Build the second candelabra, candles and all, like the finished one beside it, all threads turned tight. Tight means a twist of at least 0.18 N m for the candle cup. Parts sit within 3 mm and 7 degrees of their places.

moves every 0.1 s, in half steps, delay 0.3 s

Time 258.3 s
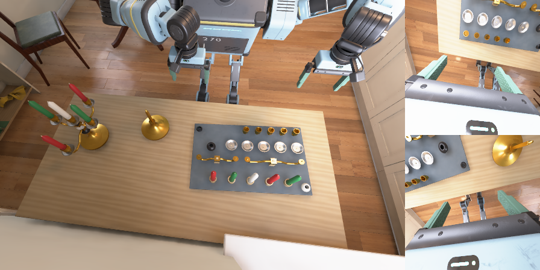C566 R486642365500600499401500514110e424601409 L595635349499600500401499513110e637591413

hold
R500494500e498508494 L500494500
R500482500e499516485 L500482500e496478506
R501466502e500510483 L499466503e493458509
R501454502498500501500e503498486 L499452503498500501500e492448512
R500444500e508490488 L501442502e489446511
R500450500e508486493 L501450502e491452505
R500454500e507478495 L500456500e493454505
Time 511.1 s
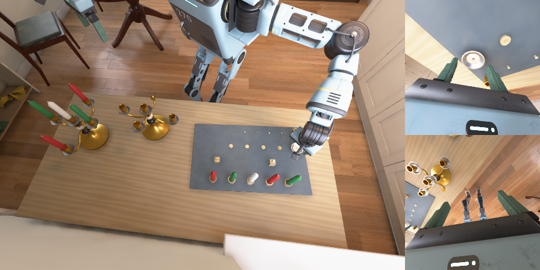C566 R402615397500600499428500570110e380592464 L606706322520597515439501579065e614613377

hold
L500500500500500500483
hold
hold
L500500500
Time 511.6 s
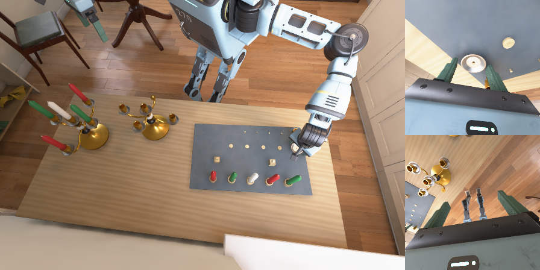C566 R402615398500600499428500570110e380592464 L606708322520597515439501579065e614613375

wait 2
L500486500
L496472501500496500500
L473458508500486500500e509502518
L446450516500476500500
L421456522499472498500
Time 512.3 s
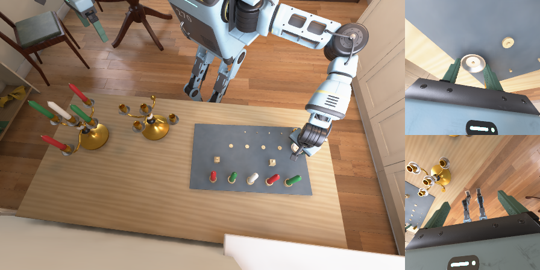C566 R402615397500600499428500570110e380592464 L606707322520597515439501579052e614613376

L401470527500472500500
L393476528500472500500
L393476528500470500500
L393476528501470502500e485510473
L394478530501470502500e482514470
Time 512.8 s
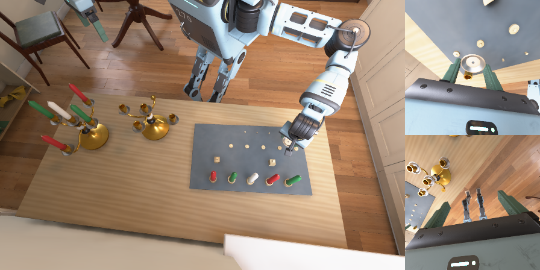C566 R402615398500600499428500570110e380592464 L587696328517597519423501564052e614612376

L394476530501470502500
L394476530500470500500
L393476528498470501500
L393478528499470503500
L393476528501470502500
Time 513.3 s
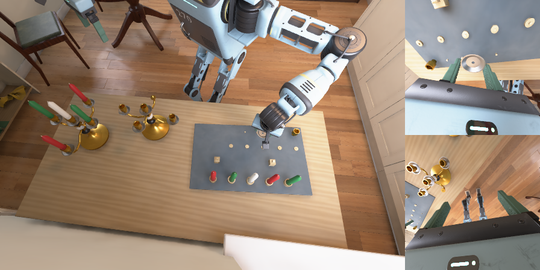C566 R402615397500600499428500570110e380593463 L558689336511597523408501540052e608614367

L393476528501472502500
L393476528499472503500
L393476528499470503500
L393476528500470500500e432492445
L393476528500470500500e424490448
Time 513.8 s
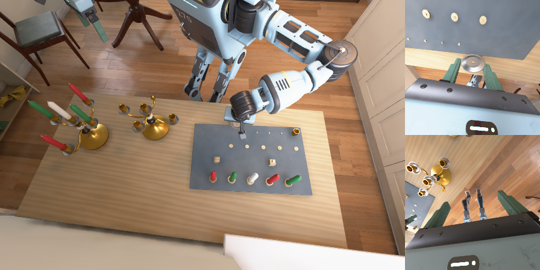C566 R402615397500600499428500570110e380593463 L528682344504597525401501514052e595615353

L392476526499470503500
L393478528501470502500
L393476528501470502500
L392474526499470503500e408488467
L391474529499470503500e404484473
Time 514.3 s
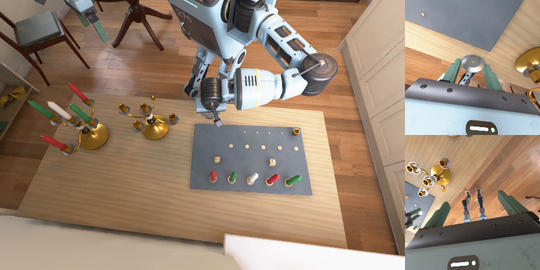C566 R402615397500600499428500570110e380592464 L502677351498597525401501489052e579614342

L393474528501470502500e404486479
L393476528501470502500e404486485
L395478528501472502500e405486492
L399476526499472503500
L409478524499474503500
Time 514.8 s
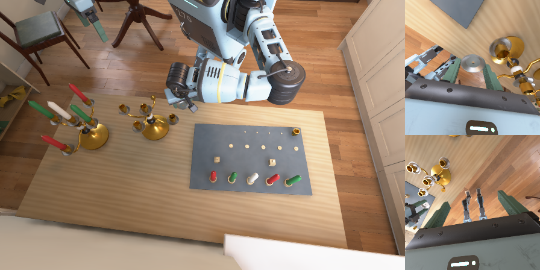C566 R402615398499600499428500570110e380592464 L473670359491597524408501462052e553611334

L432484518500482500500
L457490510500490500500
L482496505501494502500
L496498501
hold
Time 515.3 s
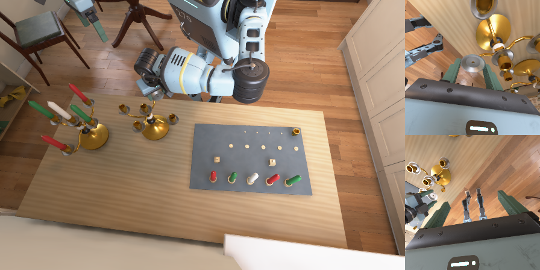C566 R402615398500600499428500570110e380593464 L447664366486597521419501441052e528607334

hold
hold
L494506507
L489514515
L481520522
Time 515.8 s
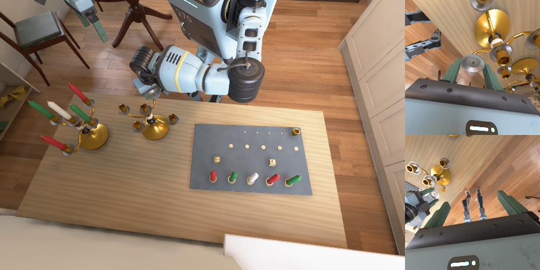C566 R402615397500600499428500570110e380593464 L446664366485597521421500439052e527607334

L478524526
L482522520e476504505
L490520512e486502503
L498516505
L500514500
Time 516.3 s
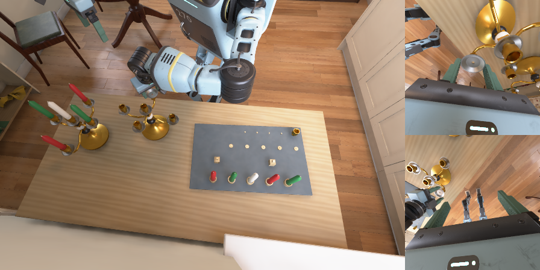C566 R402615398500600499428500570110e380593464 L441669371485597521421501439052e521609335

L500512500
L500512500
L500512500
L500508500
L500504500
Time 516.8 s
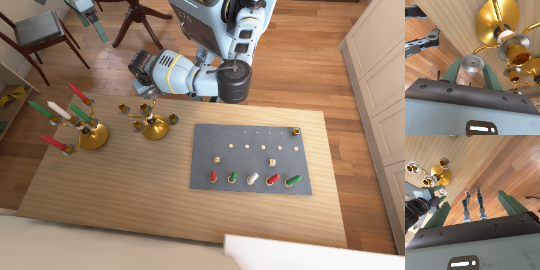C566 R402615397500600499428500570110e380593464 L441673372485597521421501439052e521611335

hold
hold
hold
L500500500500500500513
hold
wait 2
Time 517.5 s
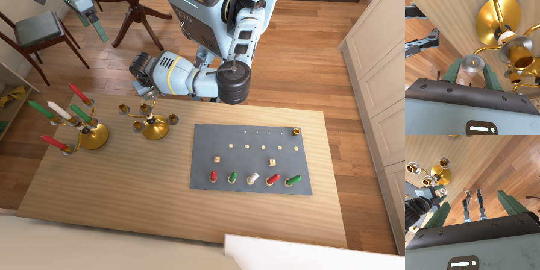C566 R402615397500600499428500570110e380592464 L441674372485597521421501439052e520611335

hold
hold
L500486500
L502468499500502500500
L513444495497504499500
L530430488497508497500
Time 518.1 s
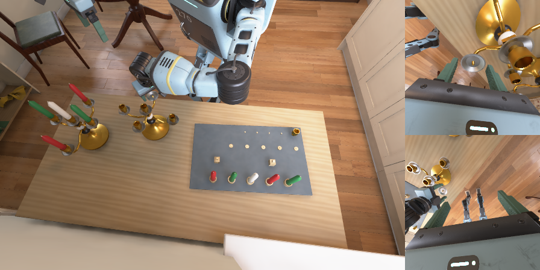C566 R402615397500600499428500570110e380593464 L441673372485597521421501439065e521611335

L561446474494510496500e553470493
L586478462494512496478e582484490
L599506457497510497500e600500492
L599518457497510497500
L599526457497510497500
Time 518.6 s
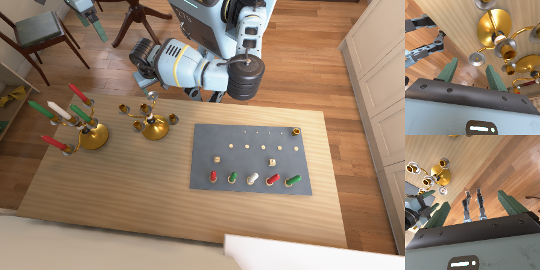C566 R402615398500600499428500570110e380593464 L450660368488598518417500444065e527605334

L599526457497508497500
L599526457496508495500
L601526457496508495500
L600526459497508497500
L600524459495510498500
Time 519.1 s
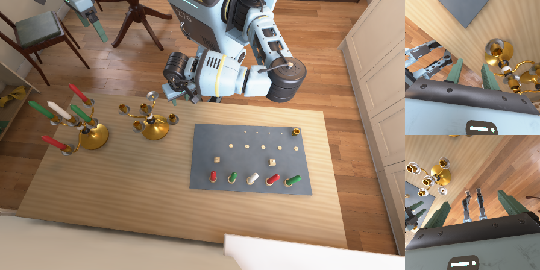C566 R402615397500600499428500570110e380593464 L477665356491598516412500452043e555608334

L601524461496510495500
L602526465496508495500
L604526469497508497500
L605526472497508497500
L605526479495508498500
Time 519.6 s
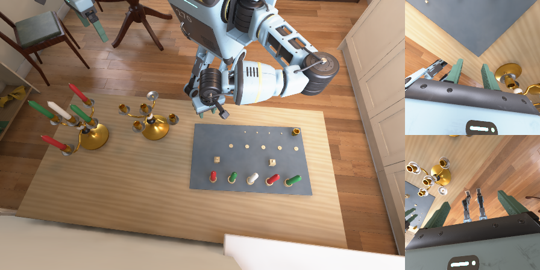C566 R402615397500600499428500570110e380593464 L507673344495599513408500460043e586613346

L606526485495510498500e570506571
L608524491497510497500e566510577
L607524493497508497500e561510581
L606524498495508498500e554506584
L608526501497510497500e548502585
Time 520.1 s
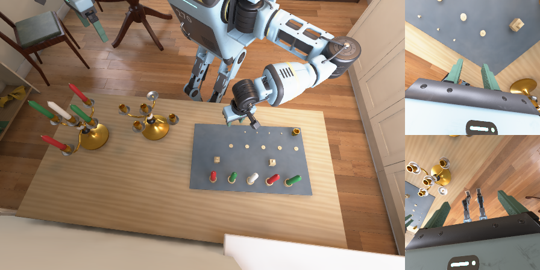C566 R402615397500600499428500570110e380593463 L533680339497600509405500468043e603614361

L608526501497510497500
L608524501497508497500
L608524501495508498500
L606524502496510500500e522498573
L606526502497510499500e517500566
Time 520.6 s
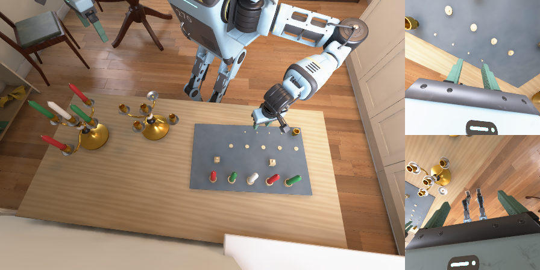C566 R402615397500600499428500570110e380593464 L565687339499600505403500476043e619615388

L605526500497508497500e511502556
L601524502497508497500
L591518502496508500500
L567514502497506499500
L541510501
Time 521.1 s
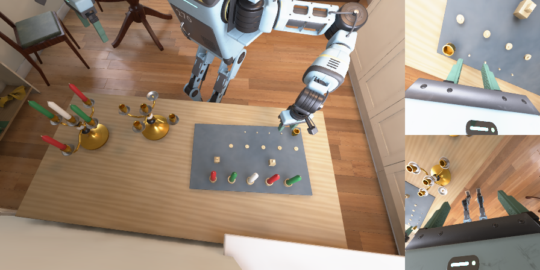C566 R402615397500600499428500570110e380593464 L591693339500600502401500483043e623615402

L519506499
hold
hold
hold
hold
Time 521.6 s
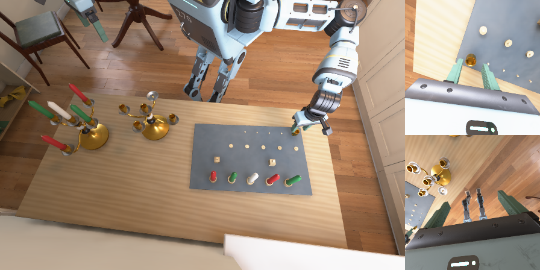C566 R402615397500600499428500570110e380593463 L605696339501600500401501487043e624614408

L501508502
L503518503e501510502
L505532502e500518500
L505542502
L503540503
L500528500
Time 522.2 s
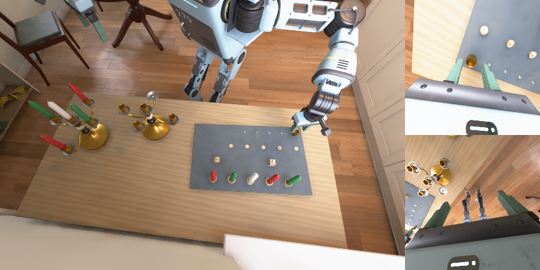C566 R402615398500600499428500570110e380592464 L605700340501600500401501487043e624616408

L500516500
L500508500
hold
hold
L500500500500502500475
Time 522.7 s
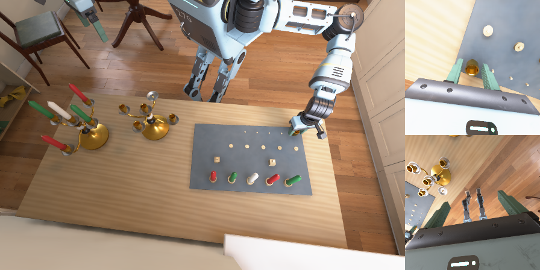C566 R402615397500600499428500570110e380593464 L606707340501600500401501487043e624618406

hold
L500500500500500500500
hold
hold
hold
L500486500
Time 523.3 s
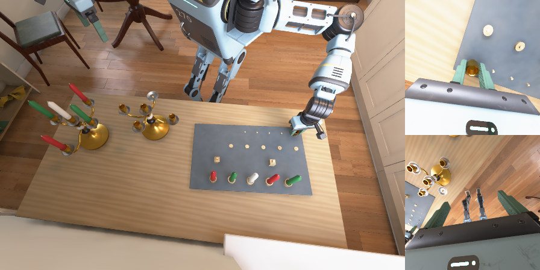C566 R402615397500600499428500570110e380593464 L605707340501600500401501487028e624618406

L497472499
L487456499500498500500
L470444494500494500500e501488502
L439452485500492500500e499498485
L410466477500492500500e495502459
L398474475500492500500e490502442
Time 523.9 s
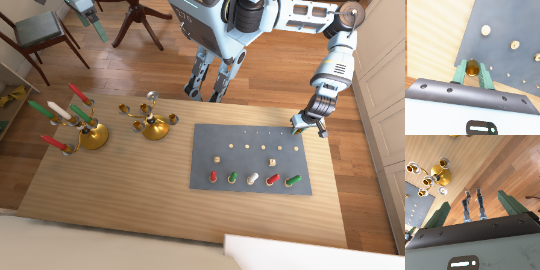C566 R402615397500600499428500570110e380592464 L603700340501600500401501486028e624615407

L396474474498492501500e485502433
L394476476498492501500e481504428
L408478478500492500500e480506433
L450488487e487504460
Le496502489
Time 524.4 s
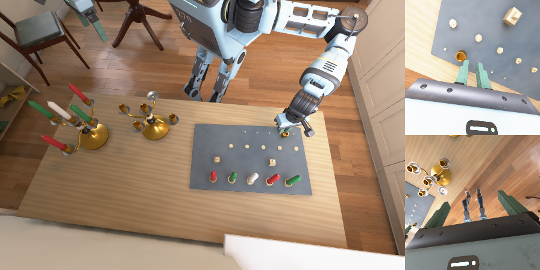C566 R402615397500600499428500570110e380593463 L579691334501600499402501479018e621616392

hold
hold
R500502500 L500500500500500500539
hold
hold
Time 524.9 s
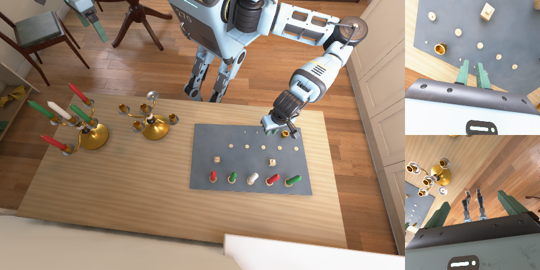C566 R402615398500600499428500570110e380592464 L569689332501600500403501476018e619616387

hold
hold
hold
hold
hold
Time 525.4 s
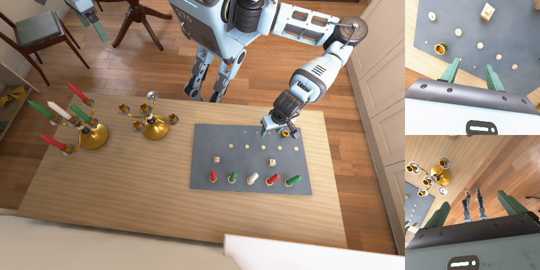C566 R402615398500600499428500570110e380593464 L569689332501600500403501476057e619616386

L510504505500502500500
L526510507500504500500
L550520513500506500500
R500500500 L569526518501510502500e516500552
L580528523501512502500e514504559
L577528522501512502486
L558522516500508500500
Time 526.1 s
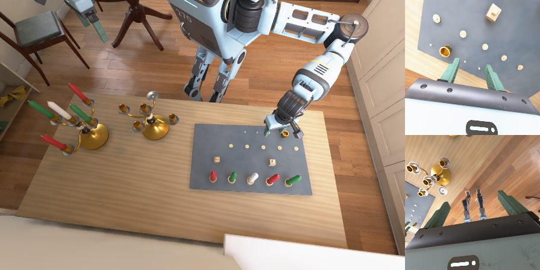C566 R402615397500600499428500570110e380593464 L575691333501600500402501478057e620616391

L535512508500504500500
L517506504500502500500
hold
hold
hold
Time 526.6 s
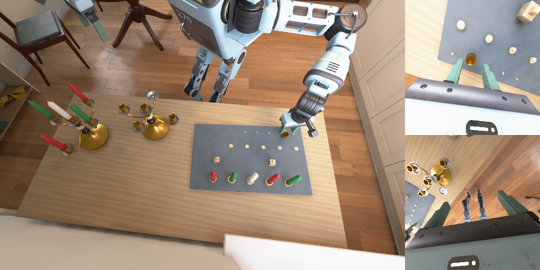C566 R402615398500600499428500570110e380593463 L592697338500600500401500487043e623615403

hold
L499514498
L499528496
L499540496e497516486
L499542498
L497530499
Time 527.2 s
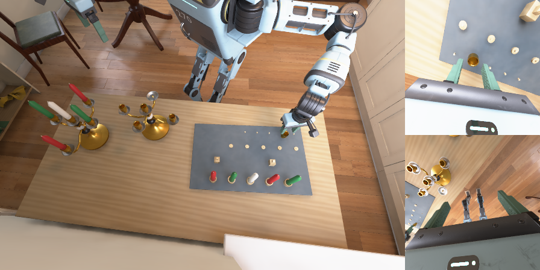C566 R402615398500600499428500570110e380593463 L593698338500600500401500487043e623615402

L500516500
hold
hold
L500500500500500500475
hold
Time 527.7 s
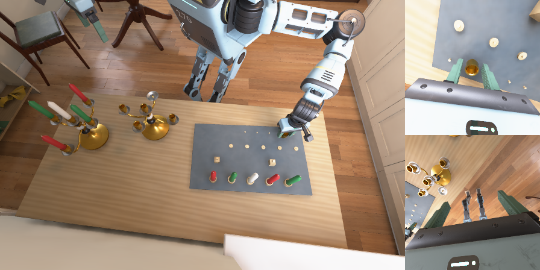C566 R402615397500600499428500570110e380593463 L592707337500600500401500487043e622618399

hold
hold
hold
hold
L500486500
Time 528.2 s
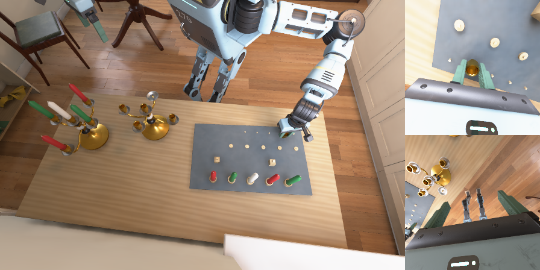C566 R402615397500600499428500570110e380593463 L592707337500600500401500487028e622618399

L497472499
L487454499500498500500
L470444494500494500500e500496500
L439452485500492500500e494504474
L408466478500492500500
L396472476500492500500
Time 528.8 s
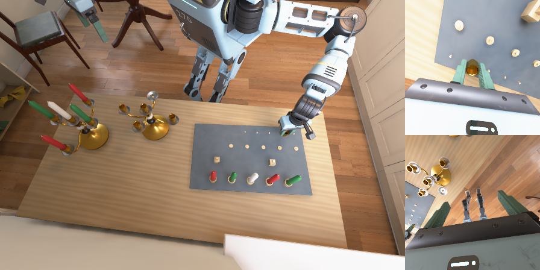C566 R402615397500600499428500570110e380593463 L590700337500600500401500486028e623616400

L394472474500490500500
L394472476498490501500e469504420
L394472476498492501500e462508418
L396472476498492501500
L396474476501492502500
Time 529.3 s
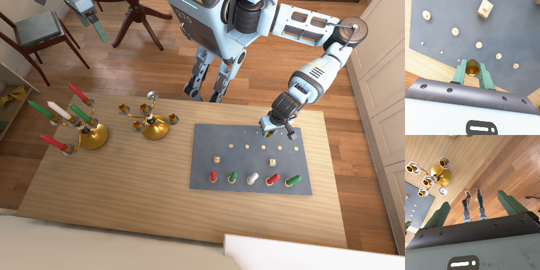C566 R402615397500600499428500570110e380593463 L562690331500600500403500477028e617617381

L394472474501490502500
L395472478500490500500
L394472485498492501500
L394472492499492503500
L394470502501490502500
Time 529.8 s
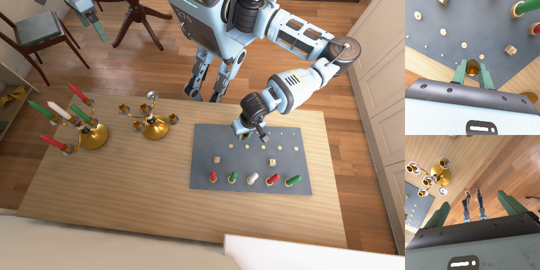C566 R402615397500600499428500570110e380593463 L534682324501600500405501469028e601615358

L395470512500490500500e423480444
L398470524498490501500
L400470534498490501500
L405472547501492502500
L408472555501492502500
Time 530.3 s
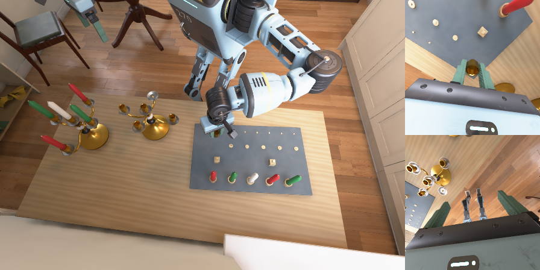C566 R402615397500600499428500570110e380593463 L508675325500600500408500461028e584612345

L412472560501490502500
L412472562500490500500e415474479
L413472564500492500500
L413472564501492502500
L416474565501492502500
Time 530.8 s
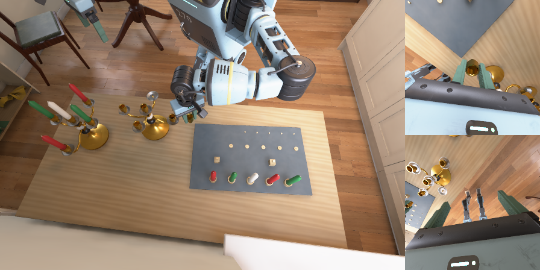C566 R402615397500600499428500570110e380593463 L480667341501600500412500452028e556606335

L415474563501492502500e403480503
L413472564501490502500e399476511
L415474563500490500500e399478517
L422488558498492501500e407488521
L431508550501492502500e422498521
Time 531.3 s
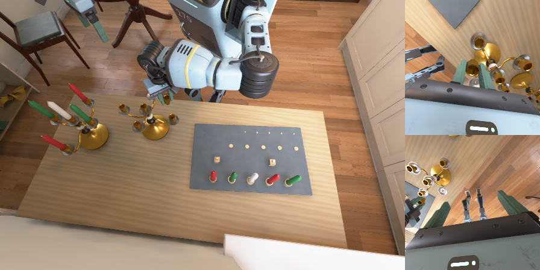C566 R402615397500600499428500570110e380593463 L459660357500600500416500446028e535602334

L458520531501494502500
L485526512501496502500
L499520503
hold
L499500498
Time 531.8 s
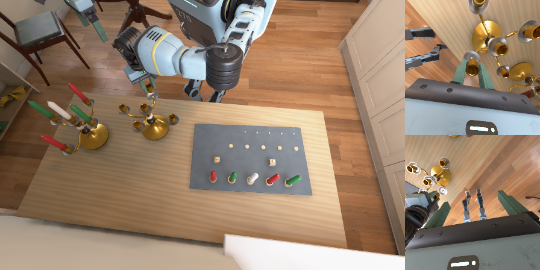C566 R402615398500600499428500570110e380592464 L443660369500600500420500440028e513599339

hold
L500500500
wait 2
L499508503
L496516506
L495522508
L496522506
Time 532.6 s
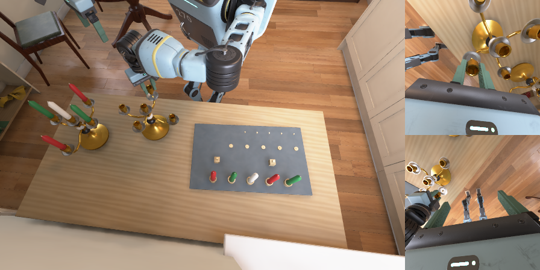C566 R402615397500600499428500570110e380593464 L443662369500600500420500440028e513601339

L497520503
L498516501
L500514500
L500512500
L500510500
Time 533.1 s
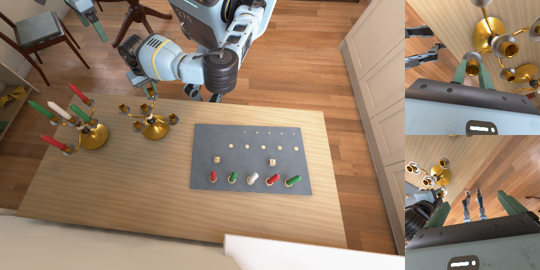C566 R402615397500600499428500570110e380593464 L442668371500600500420500440028e511603339

L500508500
hold
hold
L500504500498544501500
L498504501499588498500e496500501
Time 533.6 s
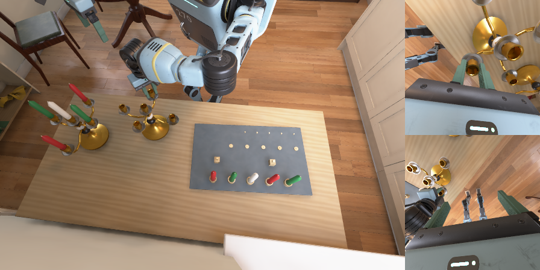C566 R402615397500600499428500570110e380593464 L442671371500600500420500440028e510605339

L498504501499606498500
L498504501499608498500
L498504501499608498500
L498504501499608498500e498500501
L498504501499608498500
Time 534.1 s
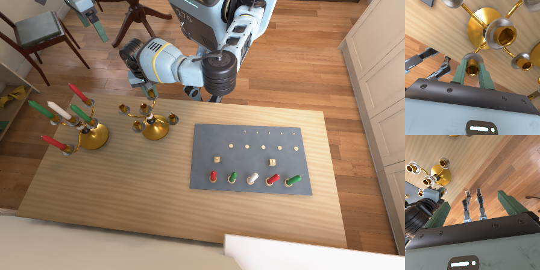C566 R402615397500600499428500570110e380593464 L442671371500600500400500496027e510606339

L498504501499608498500
L498504501499608498500
L499504503499608498500e496502501
L499504503497608497500
L499504503497608497500
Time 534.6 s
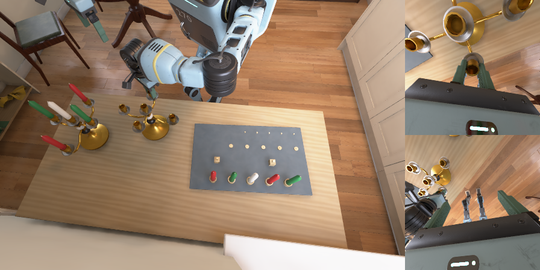C566 R402615398500600499428500570110e380593464 L442671371499600500435499576027e511607339

L499504503497608497500
L499504503497608497500e494500502
L499504503497608497500
L499504503497608499500
L499504503497608499500e498502501
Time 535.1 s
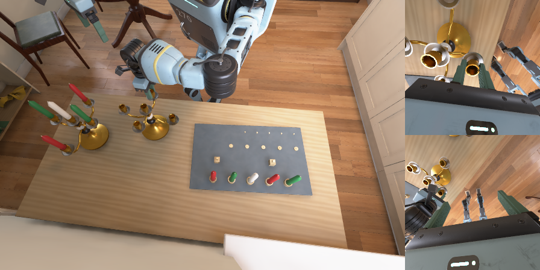C566 R402615397500600499428500570110e380593464 L441671371499600501538499593027e511608339

L499504503497608499500
L501504502499608498500
L501504502499608498500e500502500
L501504502499608498500
L501504502499610498500
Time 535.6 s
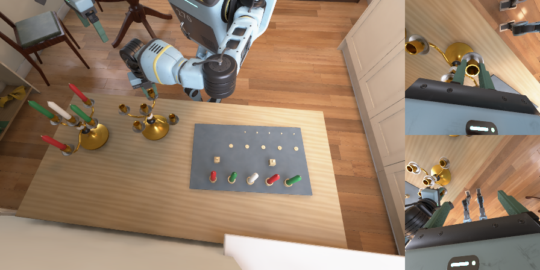C566 R402615397500600499428500570110e380592464 L442671371500600500596500529027e510608339

L501504502499608498500
L501504502499604498500e498498501
L501504502499580498500
L501504502499552498500
L500502500499538498500
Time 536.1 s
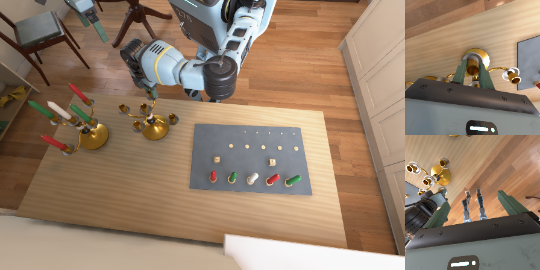C566 R402615397500600499428500570110e380592464 L442671371500600500569501428027e511609339

L500502500499536498500
L500504500497536499500
L500504500497542497500
L500504500497566497500
L500504500497584497500e496498501
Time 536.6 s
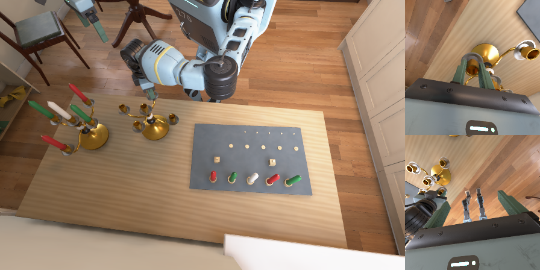C566 R402615397500600499428500570110e380592464 L442671371499600501533501406027e511609339

L500502500497560499500
L500502500497524499500
hold
hold
L500500500500500500500
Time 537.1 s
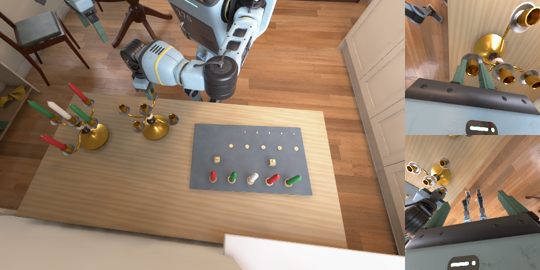C566 R402615397500600499428500570110e380592464 L442671371499600501479501402027e511610338

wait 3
L500502500497454499510
L500502500497410499500
L498502501500394500500e496496501
L498500501501392502500
L500500500499392503500
